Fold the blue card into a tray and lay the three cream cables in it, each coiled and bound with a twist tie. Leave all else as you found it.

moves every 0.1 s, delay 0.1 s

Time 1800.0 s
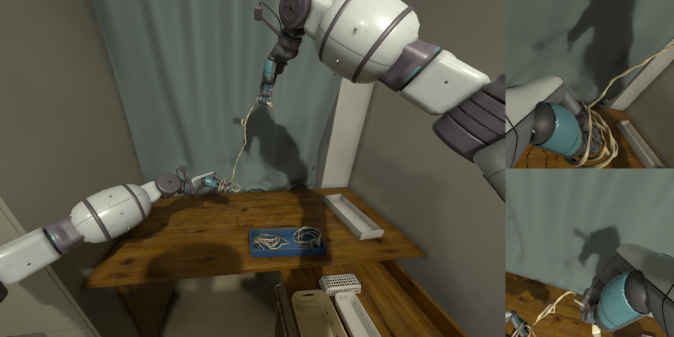C523 R511503415474597500500500600000t520551653i531563655m507562654e596510321 L473599410591541491491500400000t522449655i531437655m506442653e359583293 E500524

hold
hold
hold
hold
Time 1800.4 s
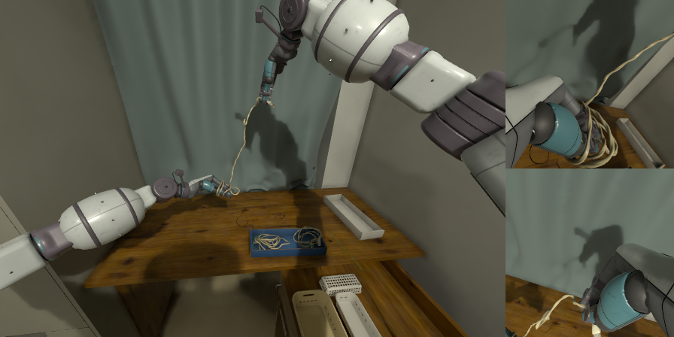C523 R511503419474597500500500600000t520551653i531563655m507562654e594510322 L473599407591541492491500400000t522449655i531437655m506442653e358583290 E500524

R499499500
L499500500
hold
hold
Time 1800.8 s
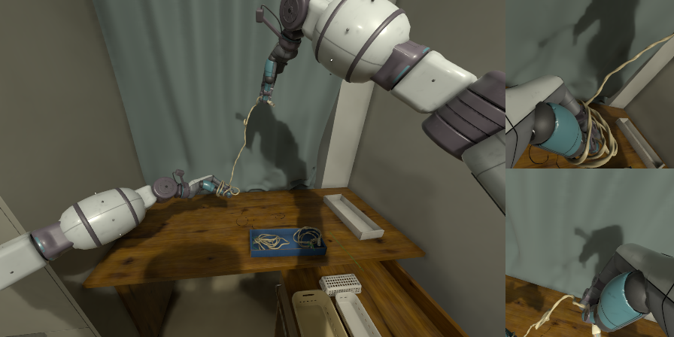C523 R511503419474597500500500600000t520551653i531563655m507562654e594510321 L473599407591541492491500400000t522449655i531437655m506442653e358583290 E500524

hold
hold
R500499500
hold
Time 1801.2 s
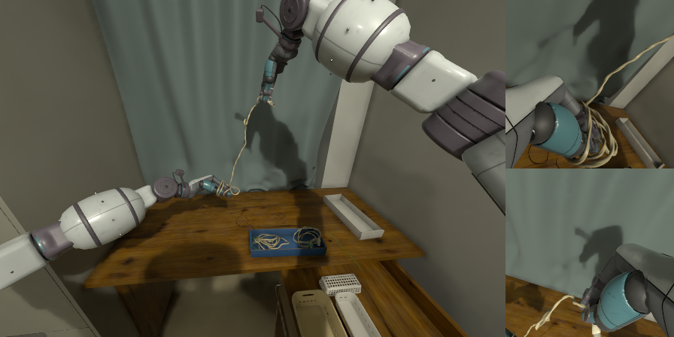C523 R511502419474597501501500600000t520551653i531563655m507562654e594510321 L473599407591541491491500400000t522449655i531437655m506442653e358583291 E500524

hold
hold
hold
R497504521e484495505 L503488481
R493507543 L506476462
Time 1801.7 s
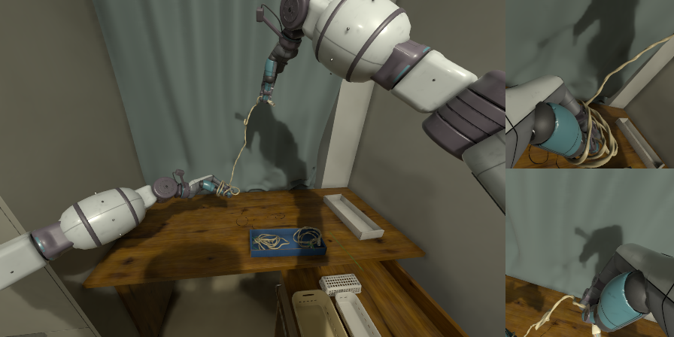C523 R512502419474597500501500600000t520551653i531563655m507562654e594510321 L473599407591541491491500400000t522449655i531437655m506442653e358583291 E500524

R490508552 L506468453e474469478
R488510551500500501500 L506470453e477470479
R488511549501500503500 L508467457500501499500e481473481
R488511545501501505500 L512463461500501498500
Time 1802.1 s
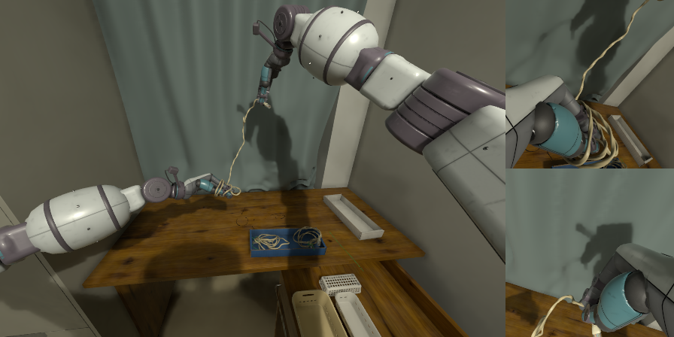C523 R509506438474596499500501600000t520551653i531563655m507562654e577508326 L476588390591541492491500400000t522449655i531437655m506442653e348572282 E500524

R488515540501501508500 L515462464499501497500
R485517536502501511500 L516460468499501497500
R484517530502501512500 L516461475500501497500
R485516522501501511500e452499497 L516463479500500496500
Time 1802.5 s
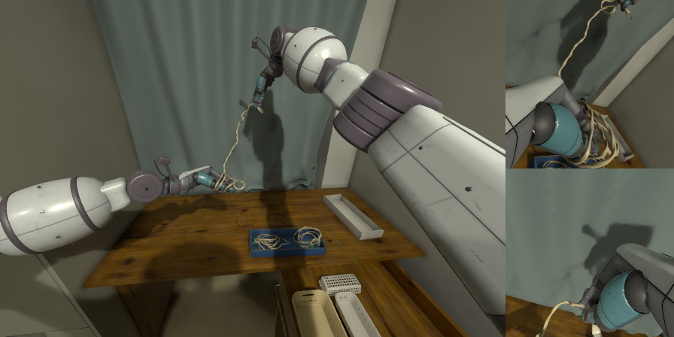C523 R503511455463593499500501600000t520551653i531563655m507562654e553508329 L481573375592537492491500400000t522449655i531437655m506442653e343563277 E500524

R490511513501501507500e464497496 L513471485499500496500
Re483498497 L507485492
hold
R502499501 L501500499
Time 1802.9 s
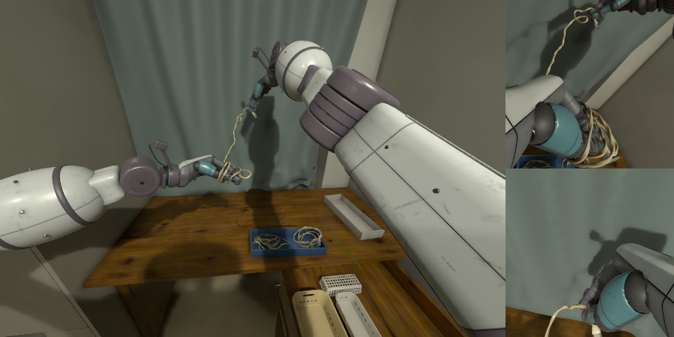C523 R498516460453588499500501600000t520551653i531563655m507562654e539507328 L486560369594533492491500400000t522449655i531437655m506442653e343559277 E500524

hold
R500501501500500501500
hold
hold
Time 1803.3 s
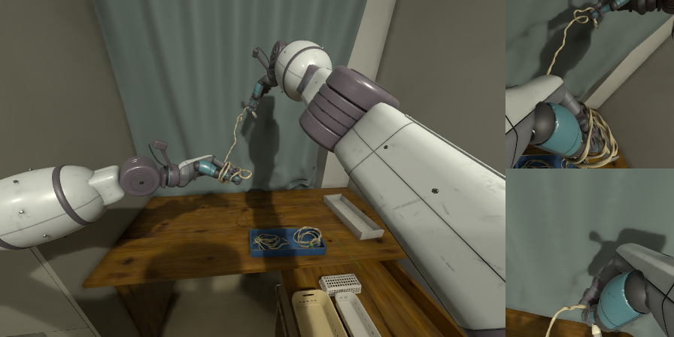C523 R498516460453588500501500600000t520551653i531563655m507562654e539507328 L486560368594533491491500400000t522449655i531437655m506442653e343560277 E500524

Lt502479492i499510495m501502498
Lt501490496i499502498m500494500
Lt500506498i500491499m500489501
Lt500514499i500486500m500485502
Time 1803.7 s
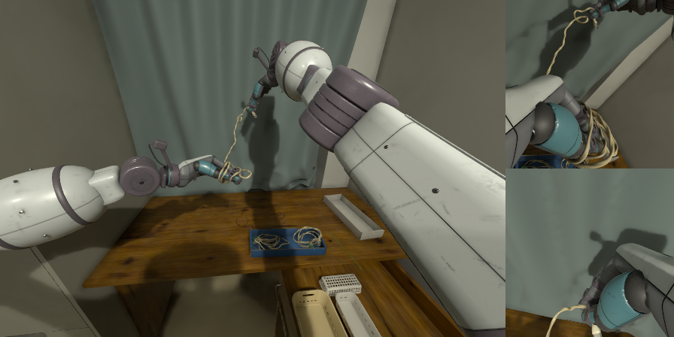C523 R498516460452588500500500600000t520551653i531563655m507562654e539507328 L486560368594533491491500400000t522449654i531437655m506441653e343560277 E500524

Lt501515499i500482500m500488501
Lt500516500i499484499m500487501
Lt499518501i499486500m500487501
Lt499522503i499487500m500486502
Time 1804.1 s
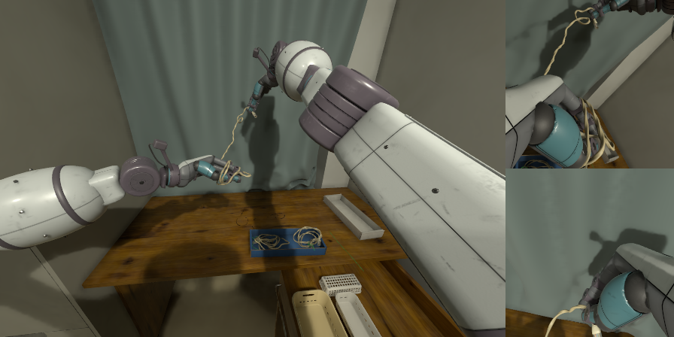C523 R498516460453588500500500600000t520551653i531563655m507562654e539507328 L486560368594533491491500400001t522450651i530428654m506431653e343560277 E500524

Lt499525504i500487502m499488502
Lt498528504i500487502m499488502
Lt498531504i501487502m499488502
Lt498533504i501487502
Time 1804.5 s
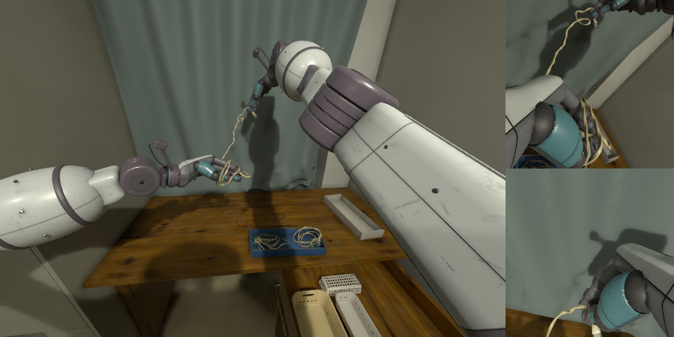C523 R498516460453588500500500600000t520551653i531563655m507562654e539507328 L486560368594533491491500400004t523449649i529424653m506425653e343560277 E500524

Lt498535504i501486502m499487502
Lt498536504i501486503m499487503
Lt498538504i501486503m498486504
Lt499539503i501486503m498485504
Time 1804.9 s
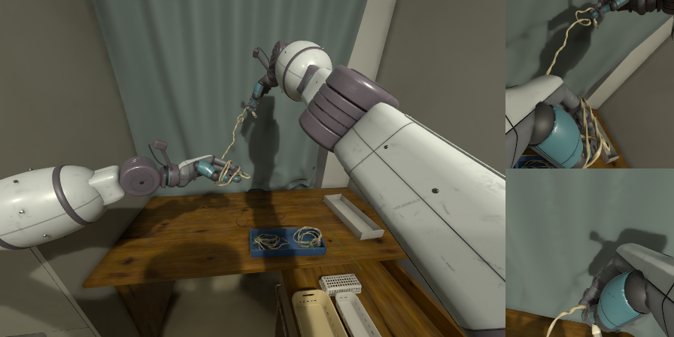C523 R498516460453588500500500600000t520551653i531563655m507562654e539507328 L486560368594533491491500400008t522453651i529423653m506425653e343560277 E500524

Lt499539502m498485503
Lt499539502
Lt500538502
Li502487502m498484503
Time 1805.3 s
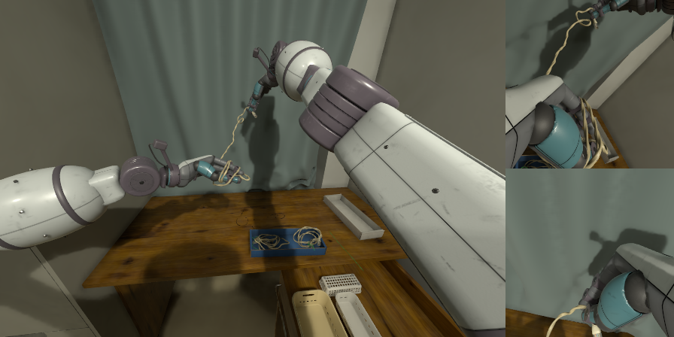C523 R498516460453588500500500600000t520551653i531563655m507562654e539507328 L486560368594533491491500400013t521457652i529422655m506424654e343560277 E500524

hold
Li502486502m498483503
Lt501536501m498483502
Lm498482502
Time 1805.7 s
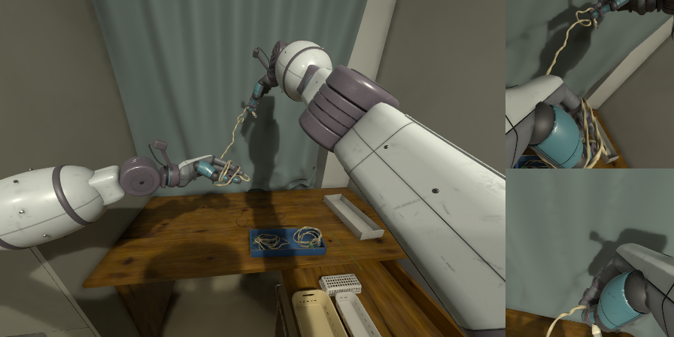C523 R498516460453588500500500600000t519551653i531563655m507562654e539507328 L486560368594533491491500400015t521458652i530422655m506424654e343560277 E500524

hold
Lm498481503
Lm498480503
R500498500e510503501 L500502500t501537501m498479503
